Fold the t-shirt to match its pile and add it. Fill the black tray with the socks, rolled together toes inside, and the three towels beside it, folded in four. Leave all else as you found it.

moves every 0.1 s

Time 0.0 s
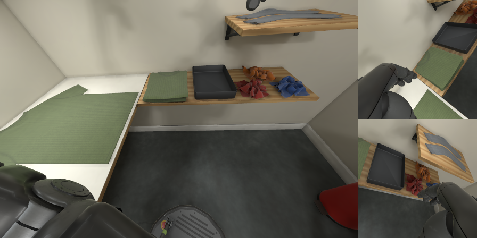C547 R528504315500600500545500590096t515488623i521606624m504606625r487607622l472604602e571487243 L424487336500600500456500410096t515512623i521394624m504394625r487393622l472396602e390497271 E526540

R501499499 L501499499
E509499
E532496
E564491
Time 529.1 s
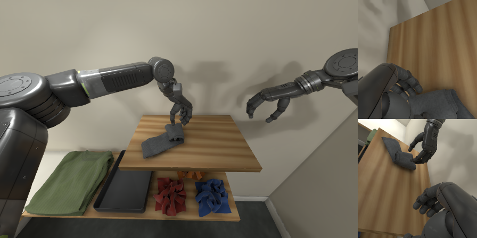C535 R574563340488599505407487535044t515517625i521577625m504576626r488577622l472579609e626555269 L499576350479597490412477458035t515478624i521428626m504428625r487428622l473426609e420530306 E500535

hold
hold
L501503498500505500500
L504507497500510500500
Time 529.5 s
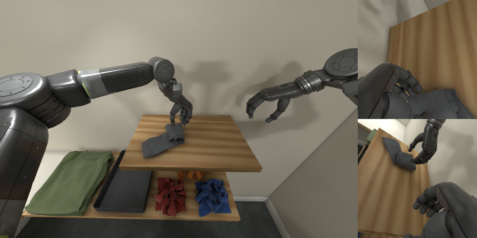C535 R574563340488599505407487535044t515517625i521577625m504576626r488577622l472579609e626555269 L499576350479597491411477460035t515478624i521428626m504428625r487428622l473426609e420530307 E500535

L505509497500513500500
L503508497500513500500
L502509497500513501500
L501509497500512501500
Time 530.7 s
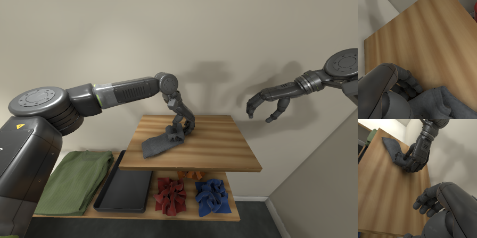C535 R574563340488599505407487535044t515517625i521577625m504576626r488577622l472579609e626555269 L501588349476597496404476484035t515479624i521428626m504428625r487428622l473426609e422538310 E500535

Lt500499500
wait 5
L498500499t500498500
hold
hold
L499500499
hold
hold
hold
L498500498500500501500t500494500i500506500m500505500r500506499l500505500
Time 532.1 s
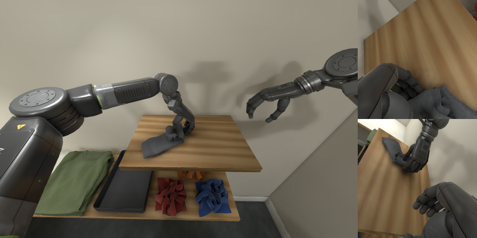C535 R574563340488599505407487535044t515517625i521577625m504576626r488577622l472579609e626555269 L501589349476597496404476484034t515478625i521428626m504428625r487428622l473426609e422538310 E500535

L496500498499500503500
L496500498499500504500i500506500m500505500r500506500
L496500498499500504500t500494500i500506500m500505500r500505500l500505500
L496500498500500503500t500494500i500506500m500505500r500505500l500505500
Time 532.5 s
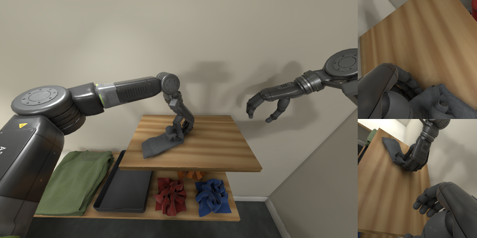C535 R574563340488599505407487535044t515517625i521577625m504576626r488577622l472579609e626555269 L500589349471596495406471485023t515473625i521435626m504434625r487435622l473431609e424538310 E500535

L495501498500500503500i500506500m500505500r500505500l500505500
L495501498500500503500t500493500i500506500m500506500r500505500l500505500
L496501498t500493500i500507500m500506500r500505500l500505500
L496501499499500502500t500493499i500508499m500506499r500505500l500505500
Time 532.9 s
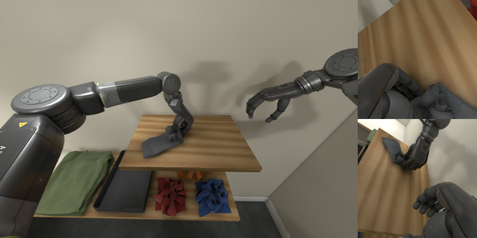C535 R574563340488599505407487535044t515517625i521577625m504576626r488577622l472579609e626555269 L499589348468595495407467484012t515468626i521441627m504441626r487442622l472439609e424537310 E500535

L495501499499500502500t500493499i500509499m500506499r500505500l500505500
L495501498499500502500t500496499i500509499m500506500r500506500l500505500
L495501498500500502500i500509498m500506500r500506500l500505500
Li500509497m500507499r500506500l500506500
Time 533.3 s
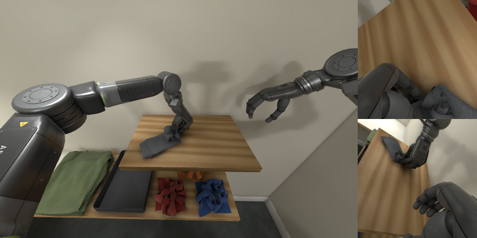C535 R574563340488599505407487535044t515517625i521577625m504576626r488577622l472579609e626555269 L497589348465593494408464485008t514471626i522449626m504446626r487448622l472445609e425536310 E500535

L497501499i499504499m500508499r500506499l500506500
Lt501487497i499504498m500503498l500505500
Lt502478494i499507497m501504497
Lt503471491i499511495m501505496
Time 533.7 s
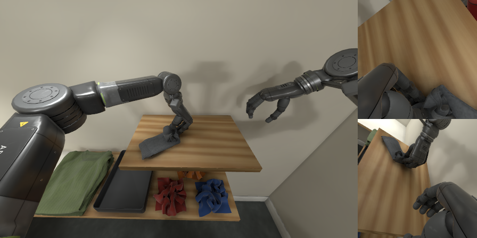C535 R574563340488599505407487535044t515517625i521577625m504576626r488577622l472579609e626555269 L497589348464593494408464485006t514471626i521452625m504449626r487452622l472450610e425536310 E500535

Lt503470490i499512495m501507497
Lt503470490
hold
Li495508496
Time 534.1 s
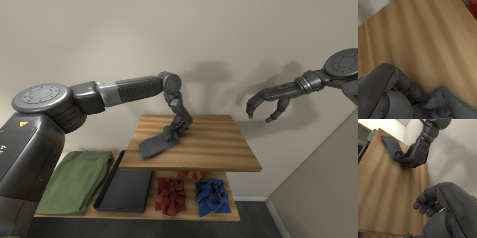C535 R574563340488599505407487535044t515517625i521577625m504576626r488577622l472579609e626555269 L497589348464593494408464485004t515471626i525455624m504449626r487452622l472451609e425536310 E500535

hold
Lt503470490i495509496
Li496512495
hold
